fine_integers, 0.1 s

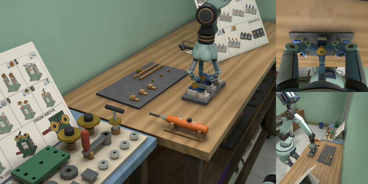R 392 45 48, 2 0 -100, -50 -87 -1, 20, tips 0 -19 132, 16 8 132, -15 9 131. Base. Camera -14 1125 584, 48 -75 -46, -85 -53 -2
39170,4515,4816,-30329,8059,-260,2028,0,-1931,13174,1574,785,13157,-1514,883,13137,0,0,0

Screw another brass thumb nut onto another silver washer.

39206,4450,4831,-27522,15026,-177,586,0,-1731,13074,1374,785,13057,-1314,783,13037,2,11,1
